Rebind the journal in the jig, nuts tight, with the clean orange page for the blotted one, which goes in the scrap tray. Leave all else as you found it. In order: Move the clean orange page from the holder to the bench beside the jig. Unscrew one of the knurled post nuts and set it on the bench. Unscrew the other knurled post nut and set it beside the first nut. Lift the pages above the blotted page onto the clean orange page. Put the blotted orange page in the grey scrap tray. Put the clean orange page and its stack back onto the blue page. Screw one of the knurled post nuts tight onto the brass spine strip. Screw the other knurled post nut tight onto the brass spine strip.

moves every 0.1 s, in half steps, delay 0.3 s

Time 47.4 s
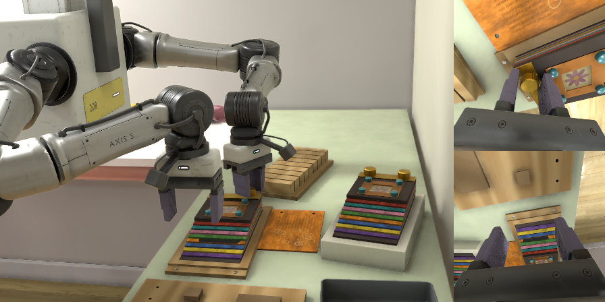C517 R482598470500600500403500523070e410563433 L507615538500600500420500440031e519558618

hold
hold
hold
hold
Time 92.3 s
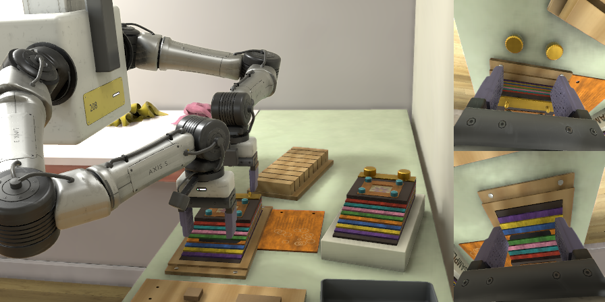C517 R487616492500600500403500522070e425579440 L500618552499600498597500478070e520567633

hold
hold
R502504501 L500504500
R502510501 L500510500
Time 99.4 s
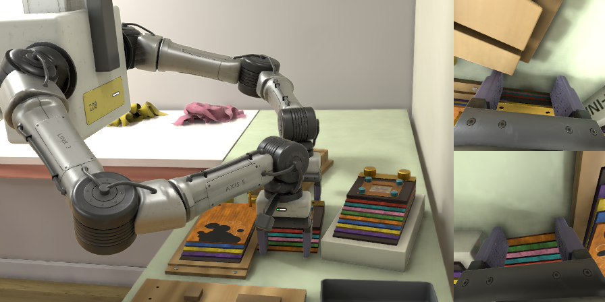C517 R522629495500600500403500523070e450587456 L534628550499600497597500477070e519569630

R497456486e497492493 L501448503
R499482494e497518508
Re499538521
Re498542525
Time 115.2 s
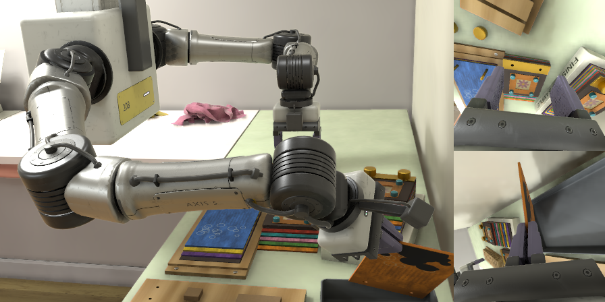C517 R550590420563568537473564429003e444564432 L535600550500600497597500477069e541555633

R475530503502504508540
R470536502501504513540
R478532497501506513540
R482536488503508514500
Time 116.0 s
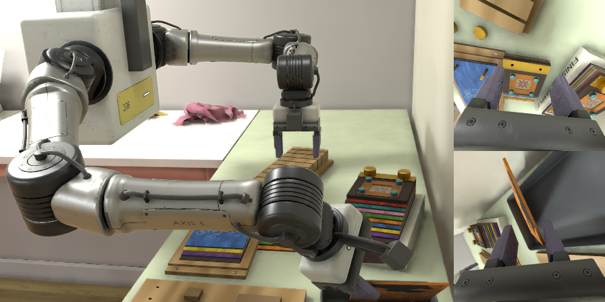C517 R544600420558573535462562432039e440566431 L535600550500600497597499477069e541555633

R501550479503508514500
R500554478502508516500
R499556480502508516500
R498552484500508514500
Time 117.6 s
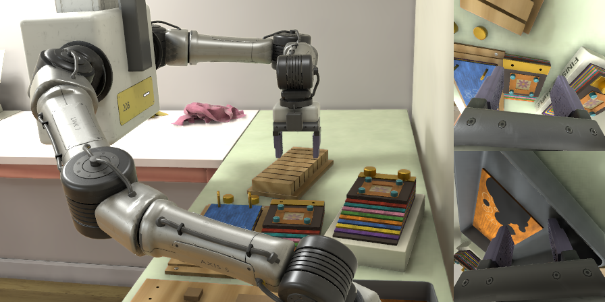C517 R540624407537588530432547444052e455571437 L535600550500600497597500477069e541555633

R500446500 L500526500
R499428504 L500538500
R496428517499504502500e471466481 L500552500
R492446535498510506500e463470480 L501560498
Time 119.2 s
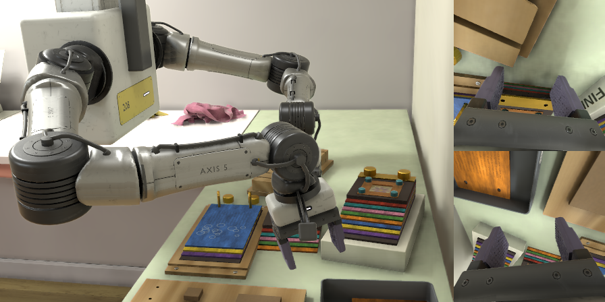C517 R529609456520598508403521487070e441562430 L535625550500600497597500477069e538569632

R478510603498532518500
R479520587497528515500
R486534562497520512500
R491548539499512509500
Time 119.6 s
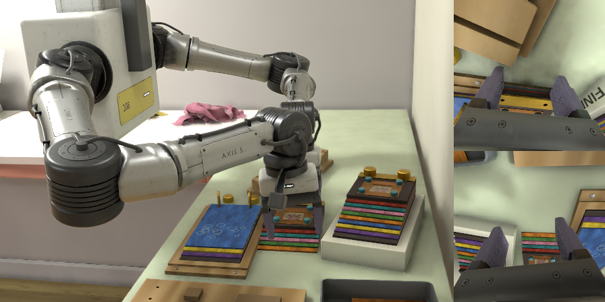C517 R524610480508600502401507510070e450565434 L535625550500600497597500477069e538569632

R495554518
R498554506
R500540500
R500526500
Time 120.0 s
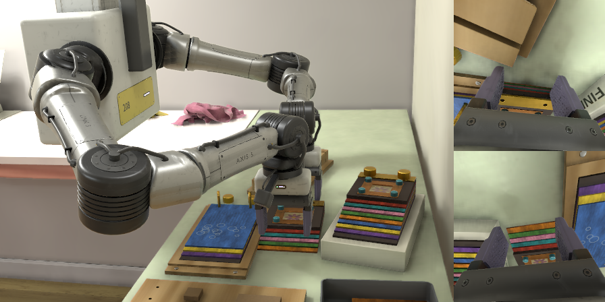C517 R521618491500600500403500523070e459570438 L535625550500600497597499477069e538569632

hold
hold
R501500498
hold
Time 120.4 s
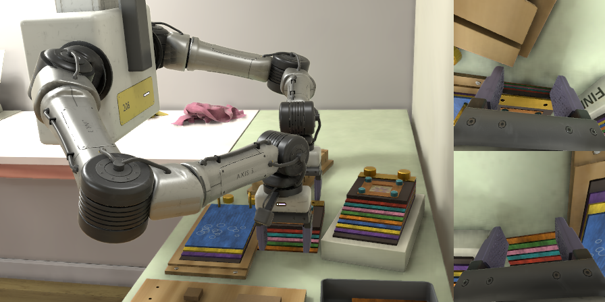C517 R521625491500600500403500523070e458574439 L535625550500600497597499477069e538569632

hold
R500504500 L500504500
R501510503 L500510500
R501518503 L499518497
R501522503 L498522496
R501520503 L498520496
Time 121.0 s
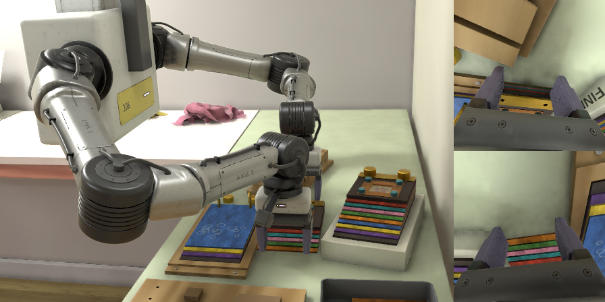C517 R521625491500600500403500523070e458574440 L535625550500600497597499477069e538569632

R501514503 L499514497
R499506504 L501506498
R501502506 L501502496
R502500511e509496504 L498500489
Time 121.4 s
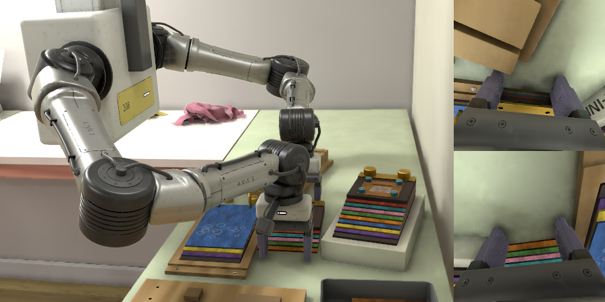C517 R521629492500600500403500523070e458576440 L535629549500600497597500477069e538572632

R505500515 L496500483
R504500512 L497500486
hold
hold
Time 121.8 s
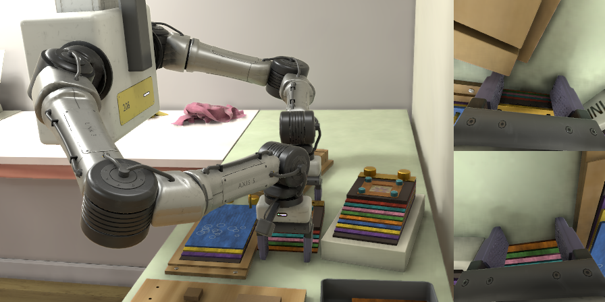C517 R522630493500600500403500523071e459576441 L535630548500600497597500477069e537572630

R502496511 L496496488496500502500
R502488511 L496488488
R504476512 L496474488
R505462510 L499460487
R507452512 L499450487e508470495
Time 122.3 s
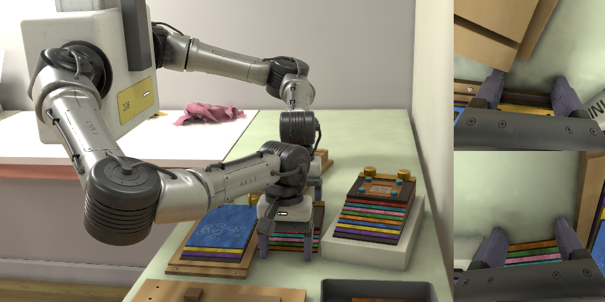C517 R522630493499600499403500523070e460576441 L535630548500600499597500477069e537572629

R505446510 L499444487
R502446511 L496444488
R495450511 L489448488
R482458512 L476458489
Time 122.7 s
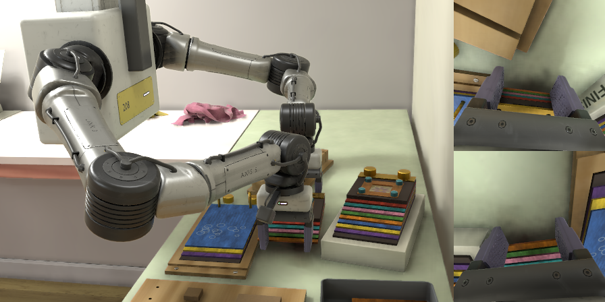C517 R522624493499600498403499523070e461574441 L535624548500600499597500477069e538568630

R471468512 L464466489
R458480513 L450478489
R449488512 L443486489
R444492513 L436490489
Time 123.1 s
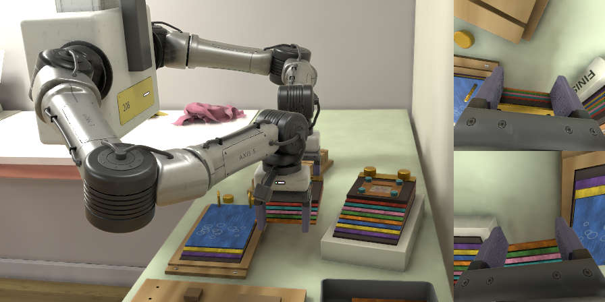C517 R520614493499600498403500523070e460570439 L533615548500600499597500477069e540563630

R442494512 L436490489
R444492513 L436490489
R444492513 L437490490
R444492513 L437490490
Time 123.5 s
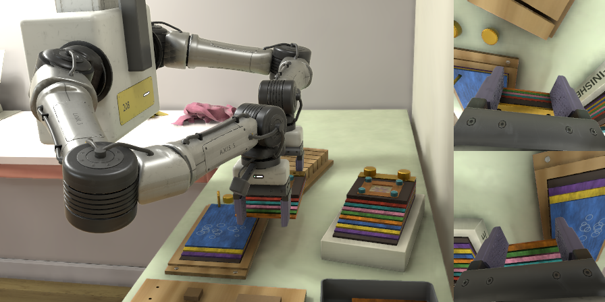C517 R510612493499600498403500523070e454568436 L523612548500600499597500477069e540563629

R444494513 L437490490
R449494512 L443492489e497496475
R458494513 L453492488e496500476
R471494512 L464492489e496504481
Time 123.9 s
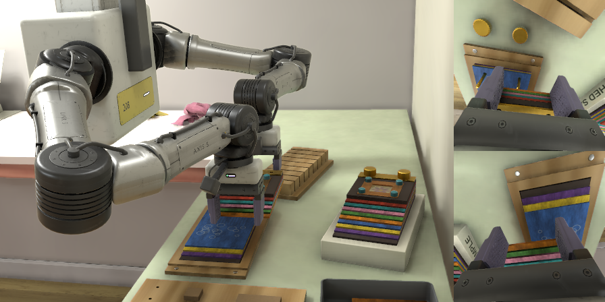C517 R498611494499600498403500523070e445566433 L511611548500600499597500477069e539564626

R482496512 L476492489e495506485
Le498500492
R500498512
L496496488
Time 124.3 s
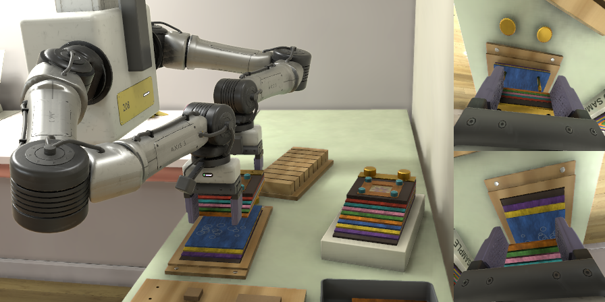C517 R489610494499600498403500523070e439564431 L502610549500600499597500477069e539564622

L496496488
hold
R504502512 L496498488
R504506512 L496502488
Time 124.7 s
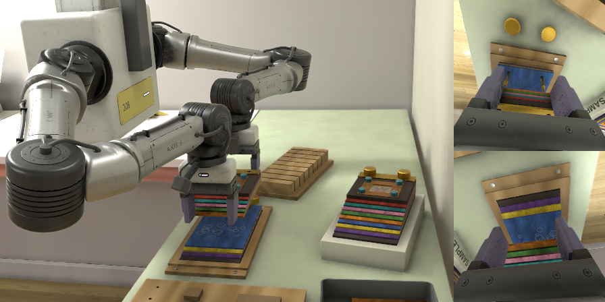C517 R488610494499600498403500523070e438564430 L501610549500600499597500477069e539564622

R501512513 L496510488
R501514513 L496512488
R502514511 L496512488
R504512512 L496510488
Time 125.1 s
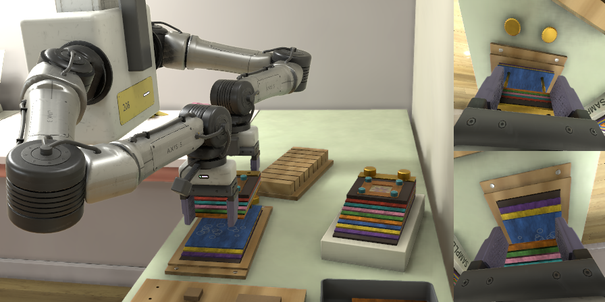C517 R488611494499600498403500523070e438565430 L501611549500600499597500477069e538565622

R504510512 L496508488
R502508511 L496506488
R502504511 L496502488
R502502511 L497500486
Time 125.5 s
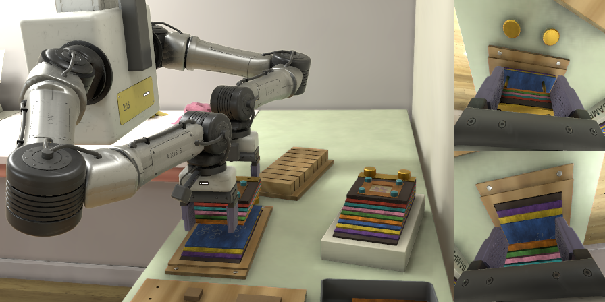C517 R488614494499600498403500523070e438566431 L501614549500600499597500477069e538567622

hold
hold
hold
R504500512 L498498489
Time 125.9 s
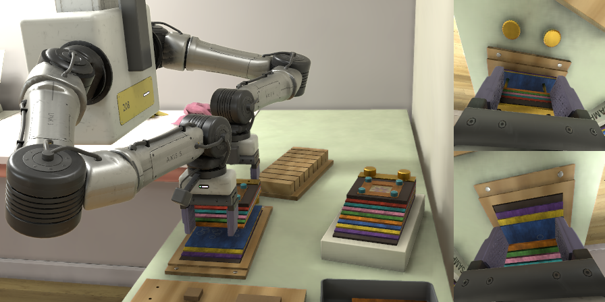C517 R488615494499600498403500523070e437566431 L501616549500600499597500477069e538568622

R504504512 L498500489
R504508512 L496504488
R502510511 L496506488
R502510511 L496508488
R502510511 L496510488
R502510511 L496510488
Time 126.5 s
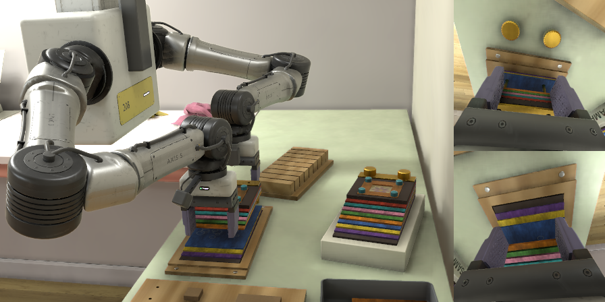C517 R488617494499600498403500523070e438567431 L501616549500600499597500477069e538568622

R502510511 L496510488
R504512512 L496508488
R502512511 L497510486
R502514511 L497510486
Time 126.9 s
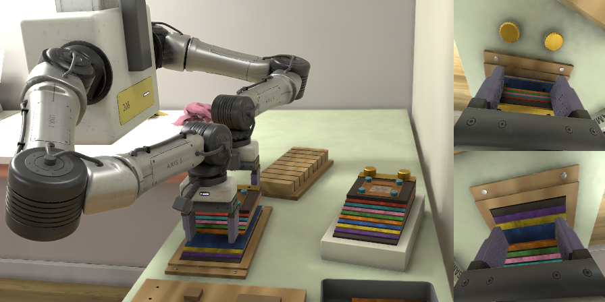C517 R488619494499600498403499523070e437568431 L501619549499600499597500477069e537570622

R502514511 L497512486
R504512512e506502502 L496510488
R502508511 L498506489
R503502507 L498502492
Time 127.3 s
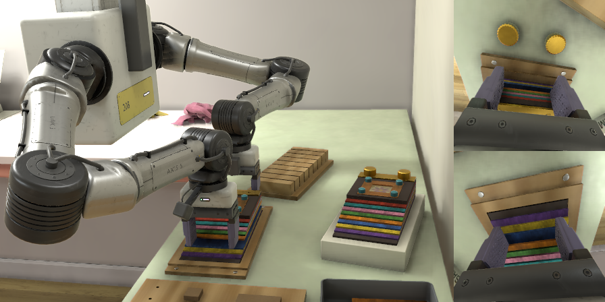C517 R488622494499600498403500523070e437569431 L501622549500600499597500477069e537571622

R501500503 L499500497
R499498497 L501498503
R498498492 L502498508
R498498492 L502498508
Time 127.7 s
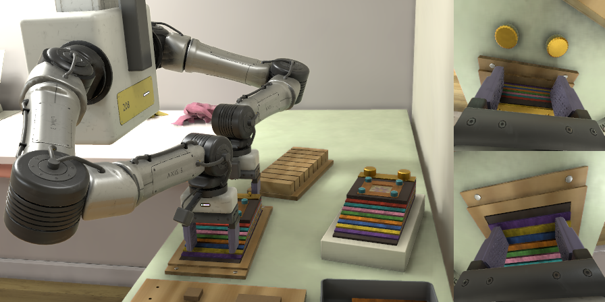C517 R488624494499600498403500523070e437569431 L500624549500600499597500477069e537572623

hold
hold
hold
R498486492 L501490506
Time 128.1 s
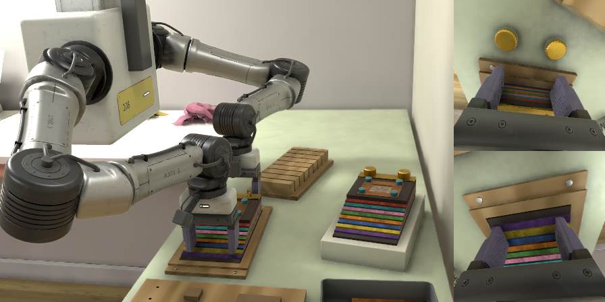C517 R487624493500600500403500523070e435568431 L501624550499600497597500477069e537573625

R497474486 L503478509500500500471
R495464478 L506466513500494500500
R493462474 L506464516500486500500
R492456464 L506476516500470500500
R491450456 L510494511502452501500
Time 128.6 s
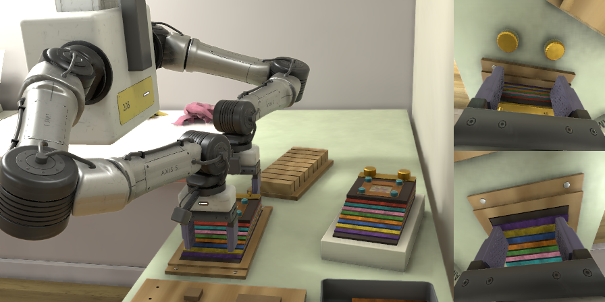C517 R487621491500600500403500523070e434566430 L501622551499600497597500477069e537571626

R488440445 L512504510502432501500
R485434438 L516508513503416499500
R487438444 L516510513502408501500e494524520
R488448452 L517512514502404501500e494522517
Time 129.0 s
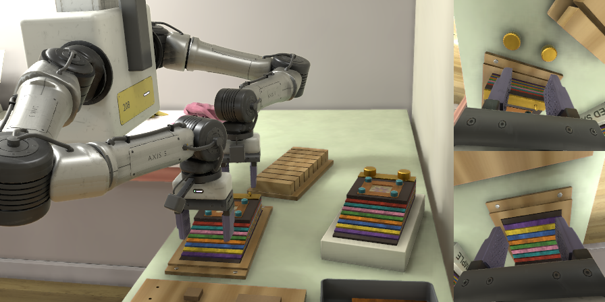C517 R486612484500600500403500523070e427559428 L503617554499600497600501497044e538570629

R493464467 L517512514502404501500
R496480481 L517510514502406501500
R498490492 L513508513502416501500
L512508510502430501500
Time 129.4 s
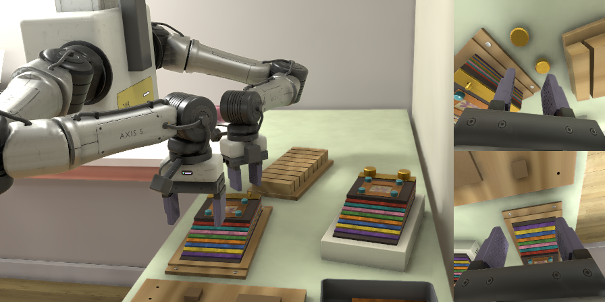C517 R483600473500600500403500523070e415551427 L506619556500600498582501557040e537575633

L510506507502450501500
L507502504502470501500
L501500503500486500500
hold
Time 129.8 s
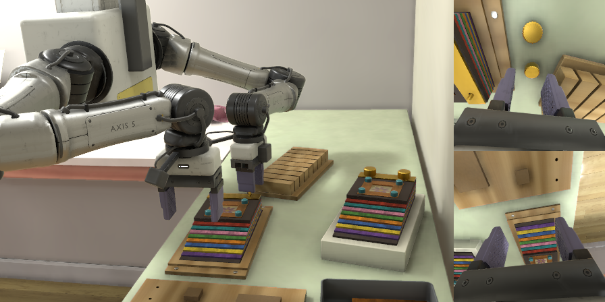C517 R482597470500600500403500523070e413549427 L508620559500600499541500591040e535580636

hold
hold
L501506498500500500492
L500514500
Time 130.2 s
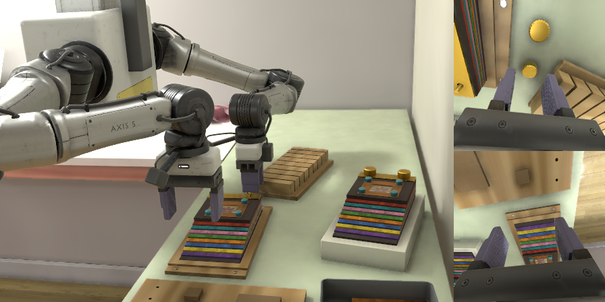C517 R482597470500600500403500523070e413549427 L509621559500600500522500598040e534582637

L500526500
L500532500
L500528500
L500520500
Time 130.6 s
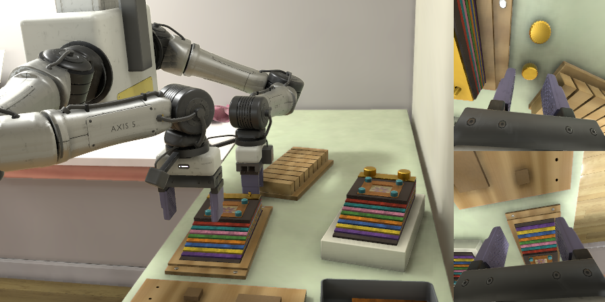C517 R482597470500600500403500523070e413549427 L509623559500600500522500598037e534582637

L500510500
hold
hold
L500500500500500500467
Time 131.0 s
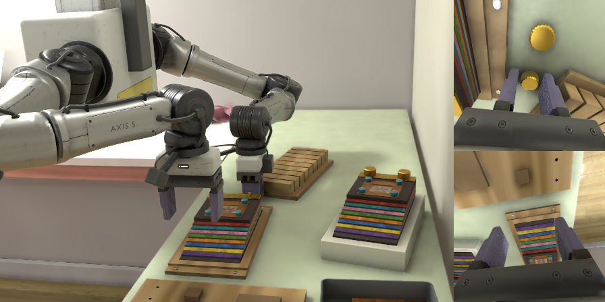C517 R482597470500600500403500523070e413549427 L509628559500600500522500597032e533585638

hold
hold
hold
hold
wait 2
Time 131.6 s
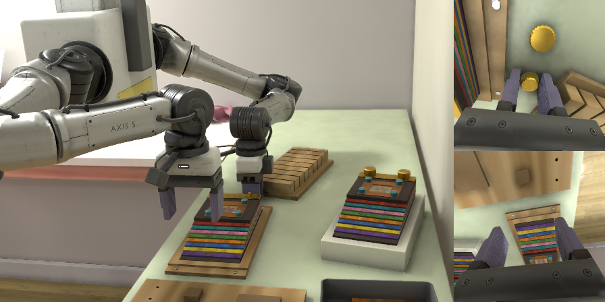C517 R482597470500600500403500523070e413549427 L509628559500600500522500598024e533585638

hold
L500490500
L500476500
L500452500e513470494
L501436498500498500500
L499432490500486500500
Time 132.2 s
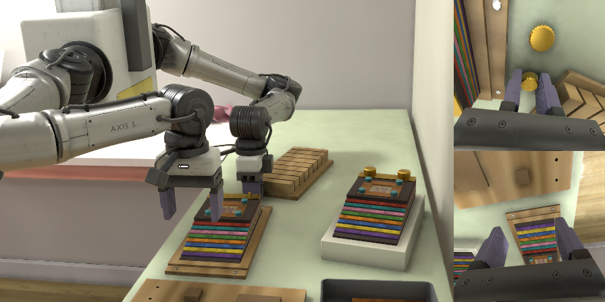C517 R482597470500600500403500523070e413549427 L509627559500600500522500598023e533585638

L499440480500470500500e514458471
L497456465500446500500e513458458
L497472453500426500500e505478448
L493484441500410500500
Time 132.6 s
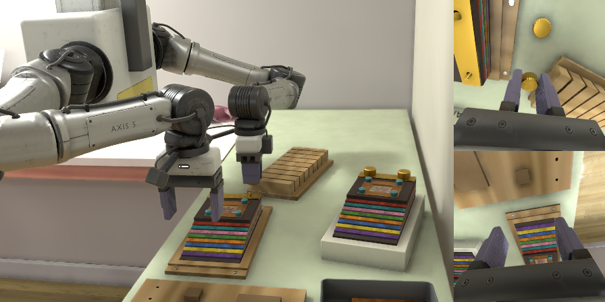C517 R482597470500600500403500523070e413549427 L509615558500600500516500599023e535579636

L491488437500404500500
L493490441500408500500
L496492452500422500500
L497494467500444500500
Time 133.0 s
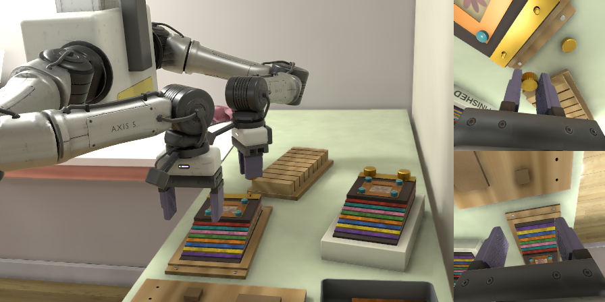C517 R482597470500600500403500523070e413549427 L508609548500600500462500593023e536575626

L497496479498464499500
L499498490
L499500497500494500500
hold
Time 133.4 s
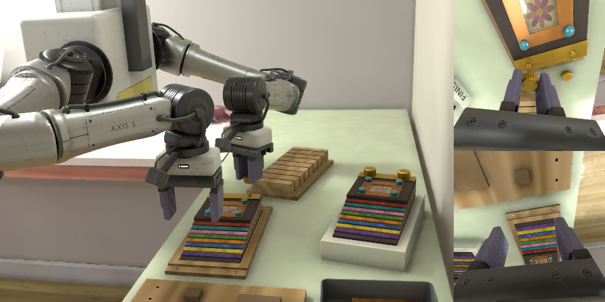C517 R482597470500600500403500523070e413549427 L507607539500600500423500564023e534578615

L500500500
hold
L500506500
L500514500500498500500
L499524502500496500500
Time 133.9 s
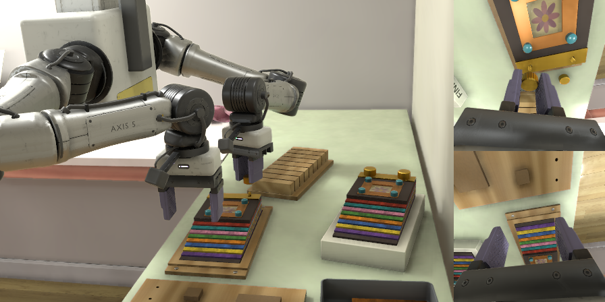C517 R482597470500600500403500523070e413549427 L507607538500600500420500560023e533578614

L499528502500494500500
L499526502
L500518500
L500510500
